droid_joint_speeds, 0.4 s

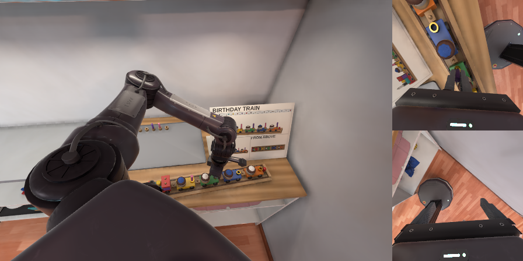R joints 27 121 -29 144 -68 17 132, 264 -361 272, 0 0 -100, 0 -100 0, 110. L joints 81 47 -109 108 -67 -14 80, 402 195 76, 0 0 -100, -93 -37 0, 11. Torso joints 771. Base. Head 42 48. Camera 112 52 720, 49 45 -74, 67 -74 0

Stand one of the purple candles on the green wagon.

[0.00, 0.00, 0.00, 0.00, 0.00, 0.00, 0.00, 0.00, -0.01, 0.02, 0.00, 0.01, 0.02, -0.01, -0.01, 0.78, 0.000, 0.000, 0.000, 0.000, 0.00, 0.00]
